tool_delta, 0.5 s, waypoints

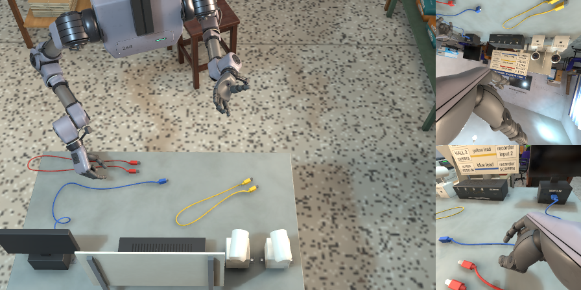R -431 1540 988, 61 79 8, -5 14 -99, 15, tips 15 25 124, 22 68 125, 5 43 74, -11 40 66, -27 38 59. L 75 1270 1120, 39 -50 -77, 64 -45 62, 96, tips 15 12 123, 26 -105 124, 5 -106 125, -16 -106 122, -40 -102 103. Base. Camera 1605, 1 81 59, 100 -1 0

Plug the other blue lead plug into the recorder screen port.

R500500500500500500499t500500500i500501500m500500500r500500500l500500500 L500500500t500500500 B522561499
